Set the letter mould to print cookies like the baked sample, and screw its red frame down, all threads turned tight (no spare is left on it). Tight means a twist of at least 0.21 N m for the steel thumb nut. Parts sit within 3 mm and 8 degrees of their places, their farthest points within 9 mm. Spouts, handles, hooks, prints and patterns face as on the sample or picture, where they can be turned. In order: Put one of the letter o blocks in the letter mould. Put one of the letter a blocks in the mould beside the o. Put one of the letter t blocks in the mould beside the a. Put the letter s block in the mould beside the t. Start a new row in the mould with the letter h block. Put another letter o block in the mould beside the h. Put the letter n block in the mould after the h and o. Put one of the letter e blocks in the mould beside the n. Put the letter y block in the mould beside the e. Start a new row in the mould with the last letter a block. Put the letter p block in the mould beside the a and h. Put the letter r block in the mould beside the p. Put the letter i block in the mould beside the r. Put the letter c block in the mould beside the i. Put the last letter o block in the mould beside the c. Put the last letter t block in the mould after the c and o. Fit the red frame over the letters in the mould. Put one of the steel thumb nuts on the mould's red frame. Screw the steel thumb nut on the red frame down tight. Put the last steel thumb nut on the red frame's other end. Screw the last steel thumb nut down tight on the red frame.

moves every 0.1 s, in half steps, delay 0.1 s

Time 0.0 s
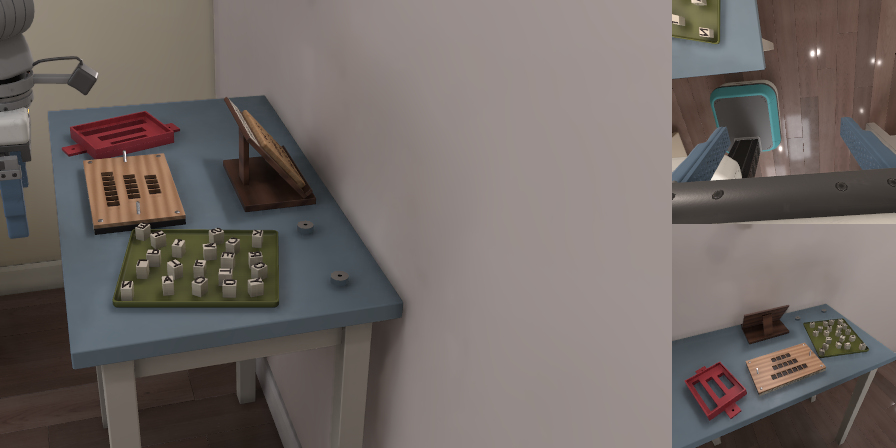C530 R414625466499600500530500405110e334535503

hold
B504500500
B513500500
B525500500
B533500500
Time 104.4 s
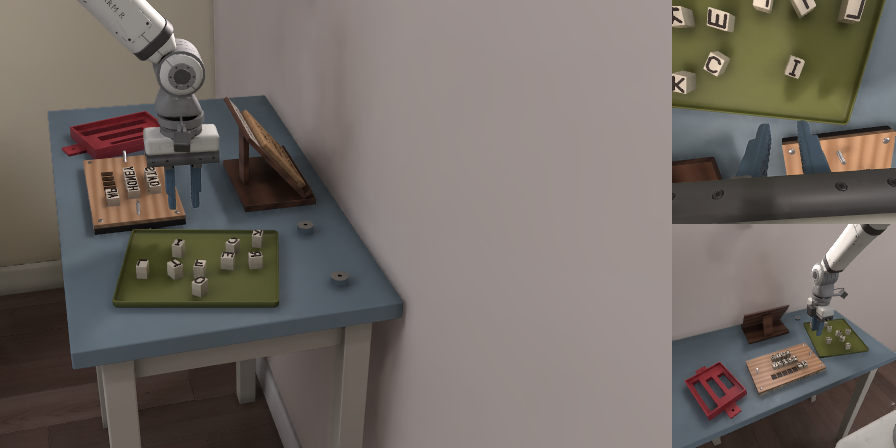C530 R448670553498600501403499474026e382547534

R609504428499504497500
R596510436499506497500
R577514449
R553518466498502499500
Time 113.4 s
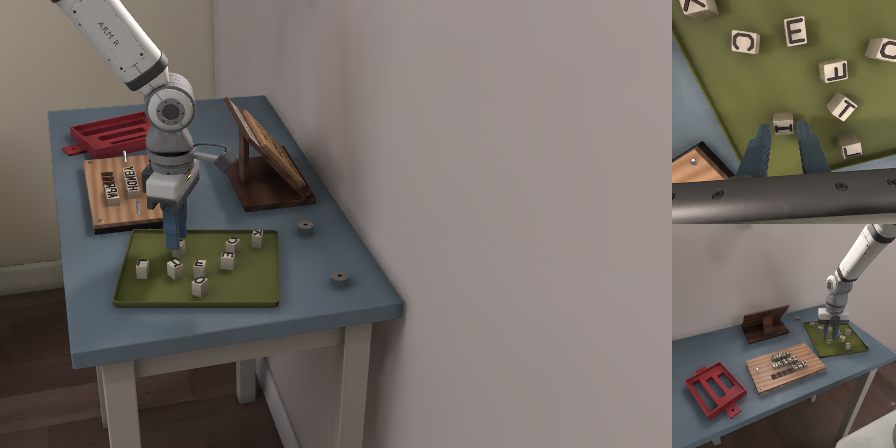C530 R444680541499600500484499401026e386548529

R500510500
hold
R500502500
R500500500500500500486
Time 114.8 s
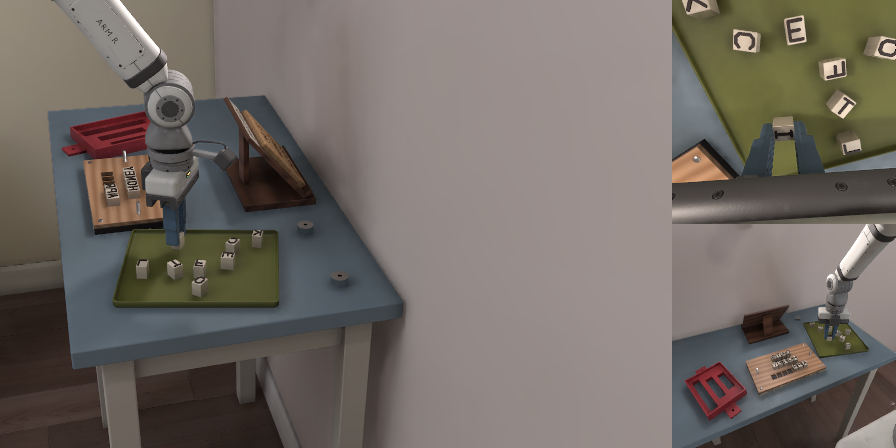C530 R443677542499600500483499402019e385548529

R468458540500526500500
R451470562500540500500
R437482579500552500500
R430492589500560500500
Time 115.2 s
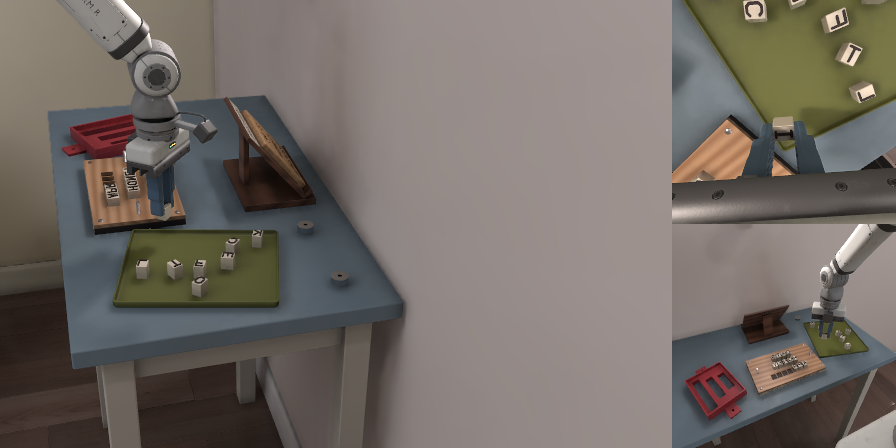C530 R435669552500600499461499408019e376543531

R426496594502562501500
R426500594502562501500
R426502594502562501500
R430504589502560501500
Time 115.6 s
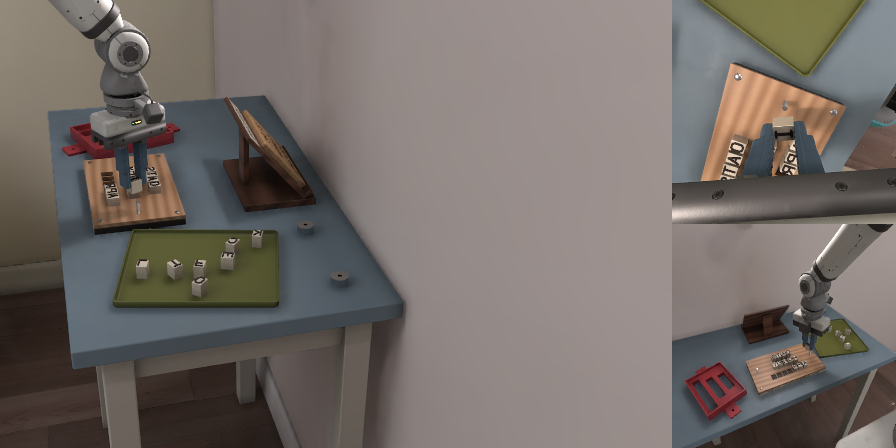C530 R420668571500600499424499435019e368541538

R437508579502554501500
R453516561502540501500
R468524540500528500500
R483528520499516502500
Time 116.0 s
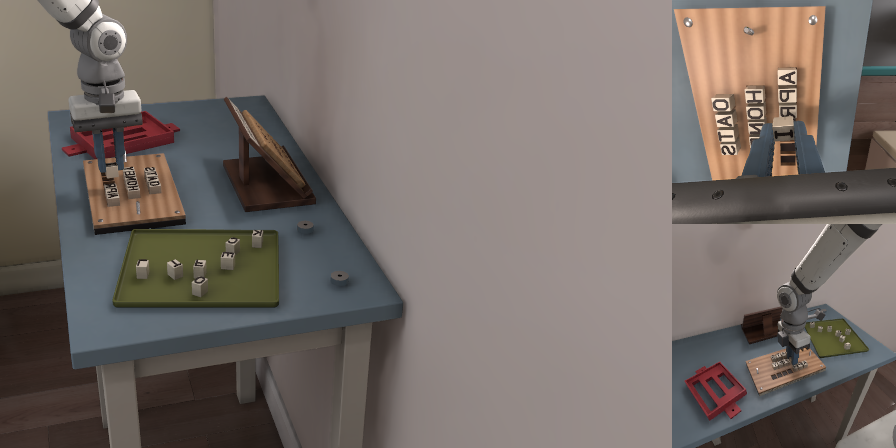C530 R408671586500600499407500464019e364541545

R493526508
R499522502
R500516500
hold
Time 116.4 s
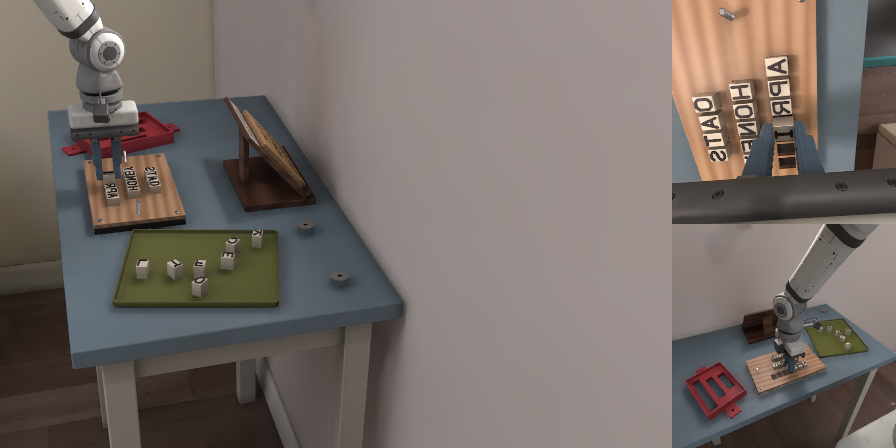C530 R407676588499600499405499469019e366543549

hold
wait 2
R502500501
R502504501
R500506500
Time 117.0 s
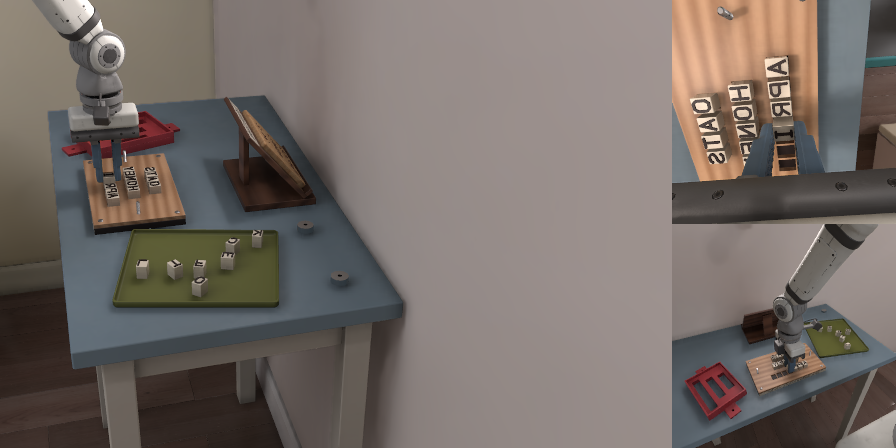C530 R407677588499600499405499469019e367544549

R500508500
R500510500
R501510498
R501508498
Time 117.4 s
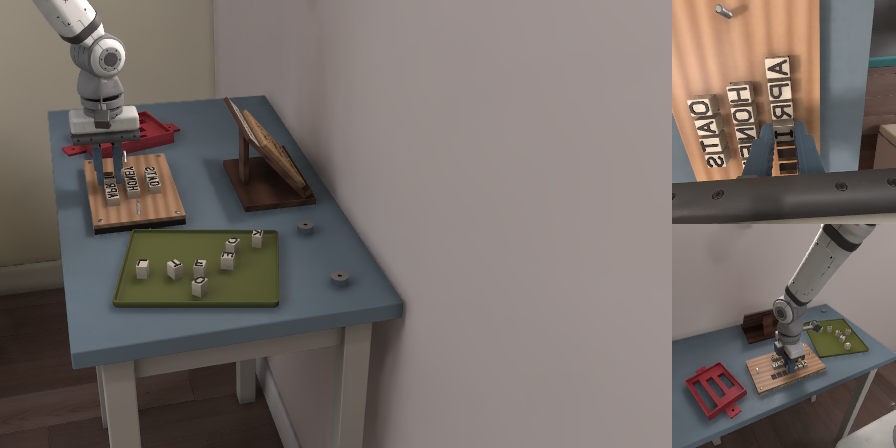C530 R407678588499600499405499469019e368544550

R500504500
hold
hold
R500502500500500500510
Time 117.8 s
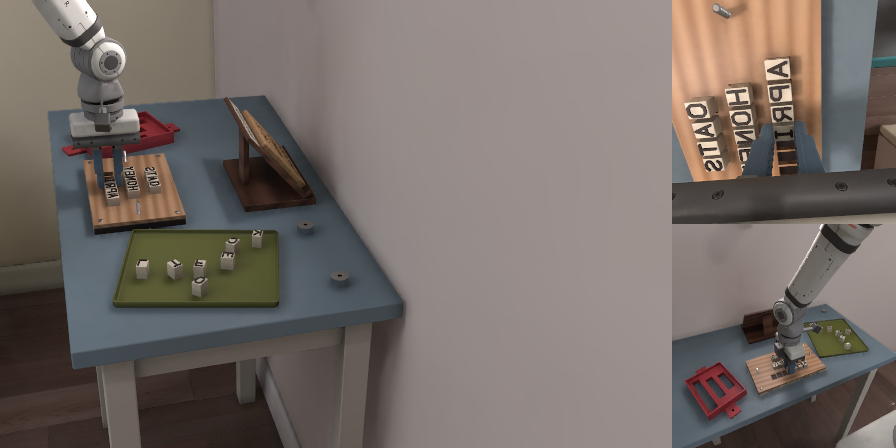C530 R407679588499600499405499469019e368545551

R500502500500500500507
hold
hold
R500494500
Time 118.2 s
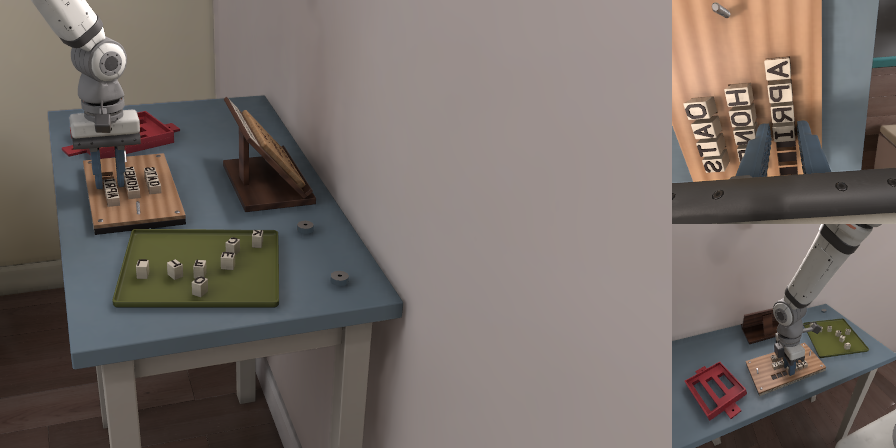C530 R407680588499600499405499469026e368545551

R500488500
R501478498
R503470497
R514466488501494498500
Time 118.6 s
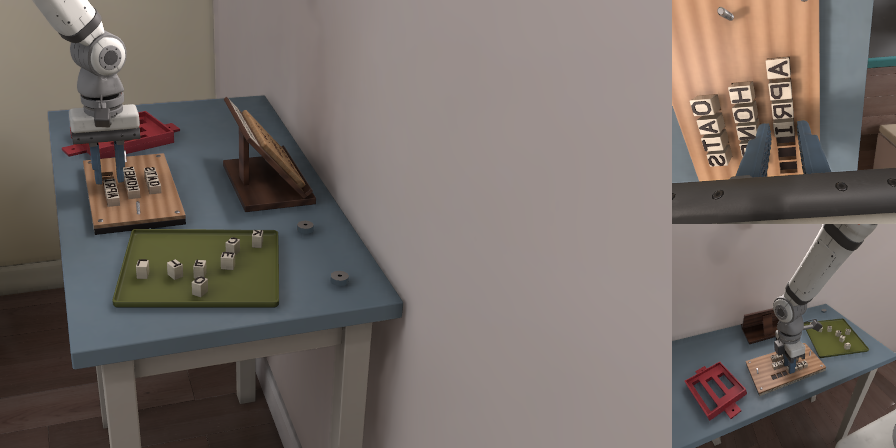C530 R407677588499600499405499469026e367544550

R531468476500486500500
R553476458500476500500
R577488443500468500500
R591496432500462500500
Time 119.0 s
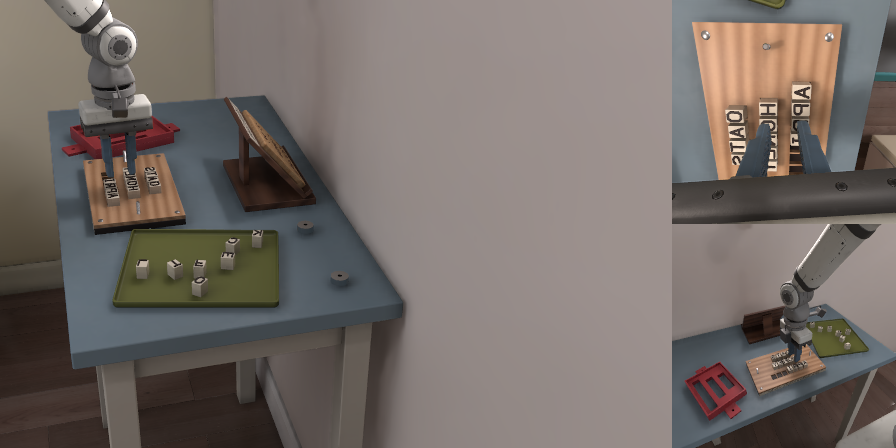C530 R413671583500600499409499459026e366542544

R597500426500460500500
R599500425500458500500
R600500423498458499500
R602500423498456499500
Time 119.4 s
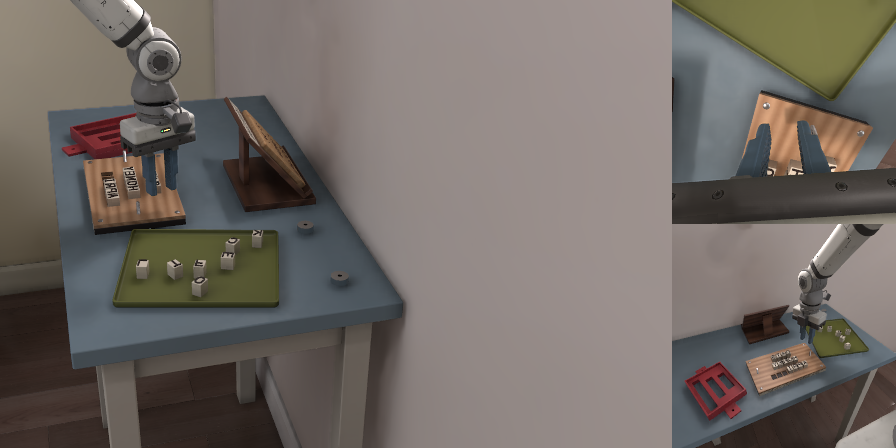C530 R436670566499600500427499432026e376545539

R602500423501456498500
R594504429501460498500
R583512438498466499500
R563518453498472499500
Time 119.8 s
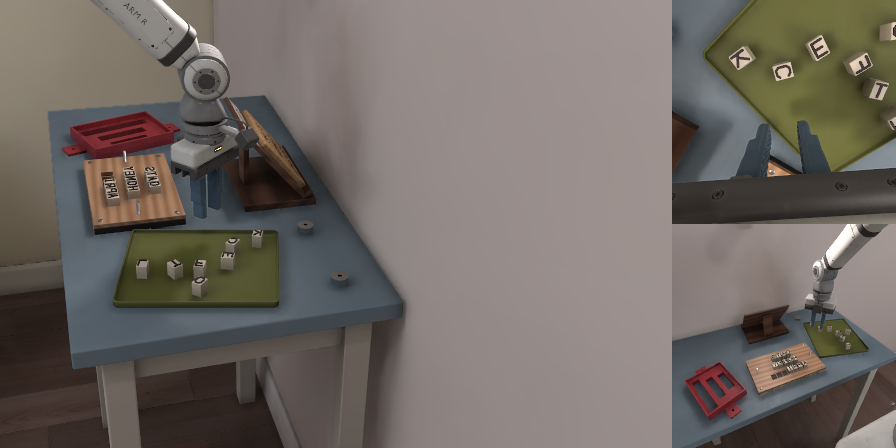C530 R457671550499600500450500413026e388550533

R542520467499482497500
R521518481499490497500
R508512494
R502508501
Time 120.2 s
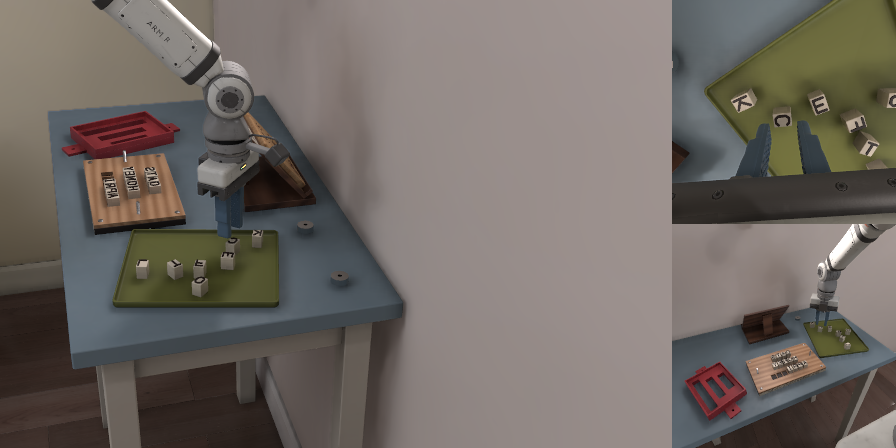C530 R465675544500600500461499408026e396555530

R500504500
hold
hold
hold
R499508502
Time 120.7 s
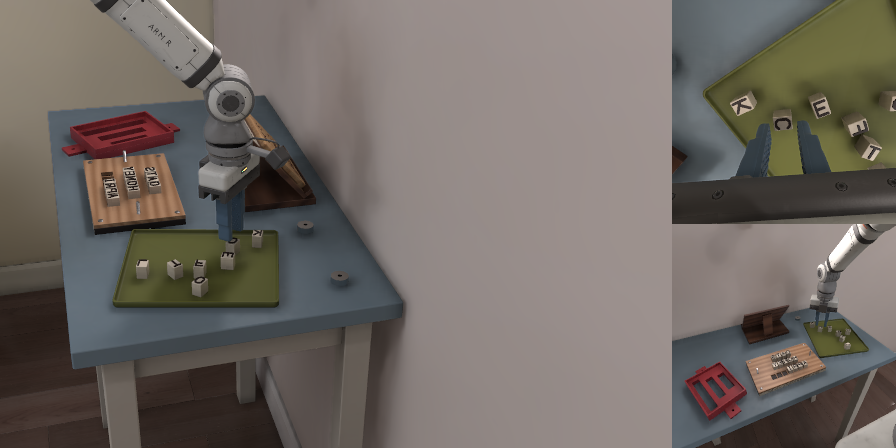C530 R465676544500600499461499408026e396556530

R499516502502498501500
R499522502
R500520500
R500516500
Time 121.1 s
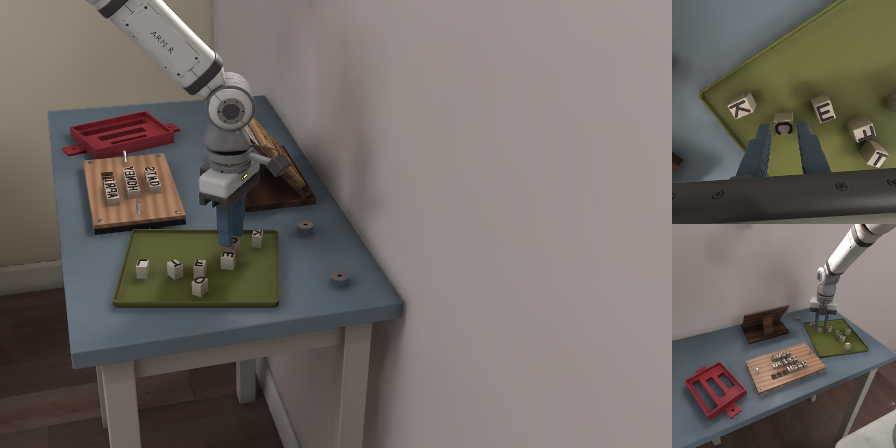C530 R465679544499600500462500408026e398557531

R500512500
hold
hold
R500500500498500499486
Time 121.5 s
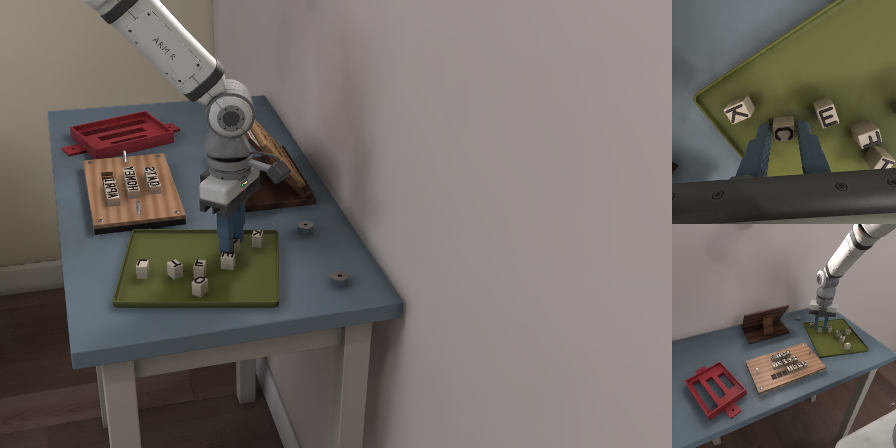C530 R465682545499600500462500408026e399558531

hold
hold
hold
hold
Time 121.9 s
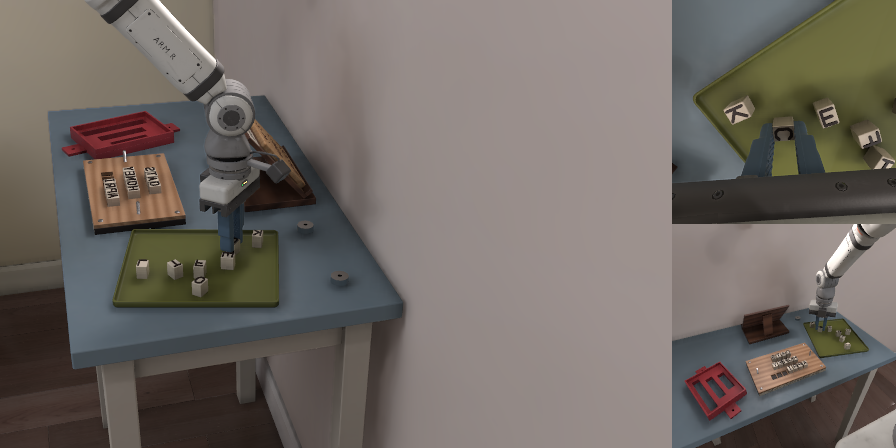C530 R465682545500600499462499408019e399558531

hold
R500490500502500501490
R498480499
R496466501
R492460506500502500500
R477456520498510499500
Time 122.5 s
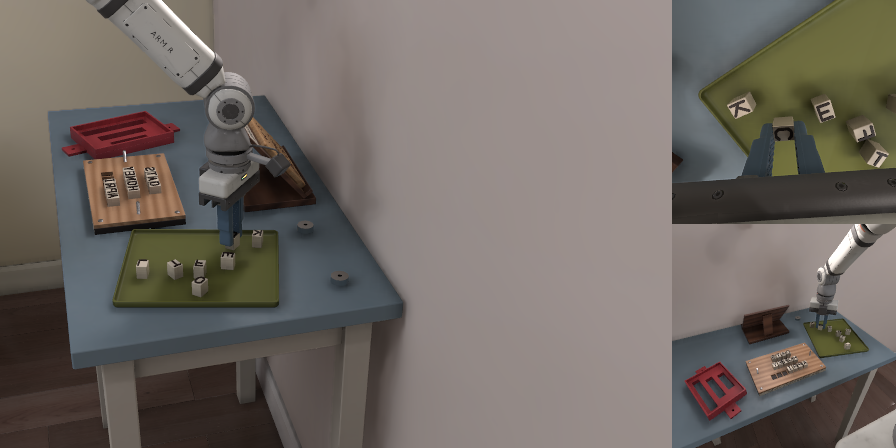C530 R465678545500600500462500408019e397556531

R457458535499518502500
R435468553500526500500
R418482566500534500500
R407492575500538500500
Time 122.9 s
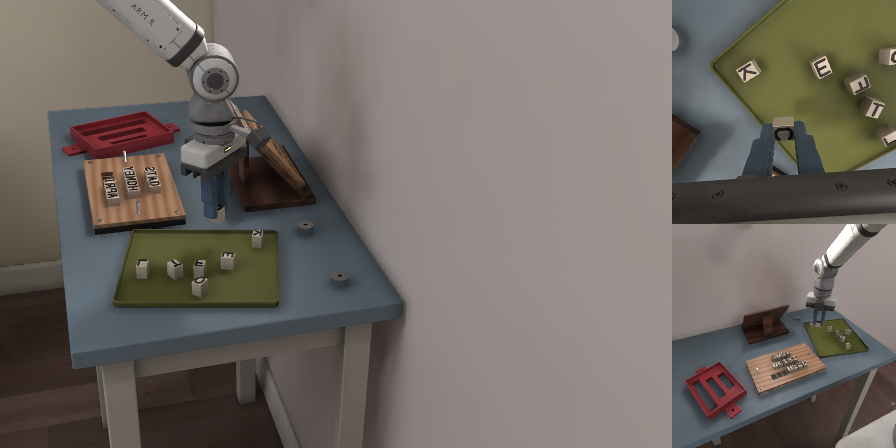C530 R456670552500600500451500413019e388550533

R404496579501540503500
R401500580501542503500
R401500580500542500500
R401500582500542500500
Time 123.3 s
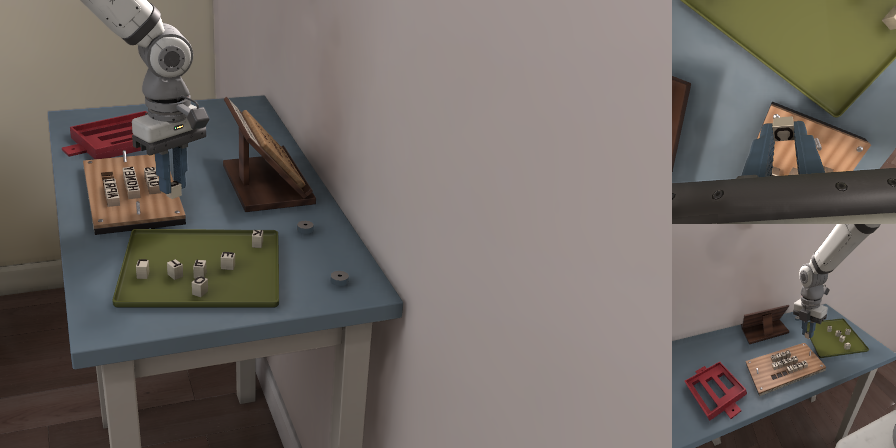C530 R436668568499600499428499431019e376545539

R401500580502540501500
R407504573501538503500
R418506566502534501500
R437516552502526501500
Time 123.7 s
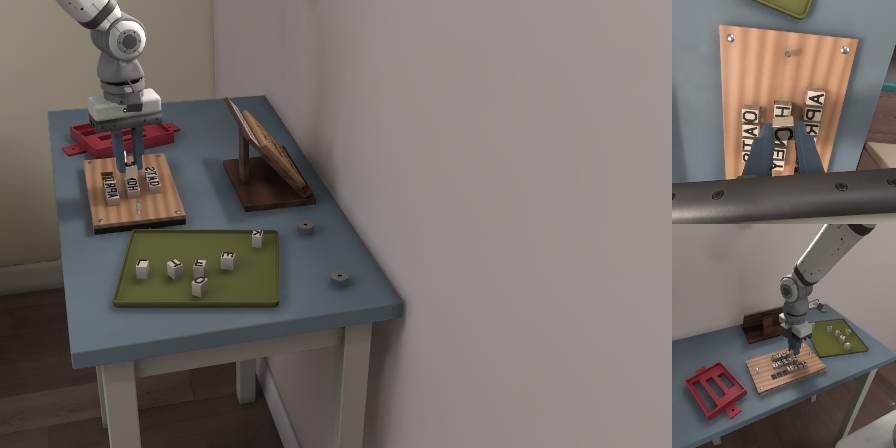C530 R415669584500600499411499455019e366542544

R457524535502518501500
R479528519499510502500
R493528508499504502500
R499522502
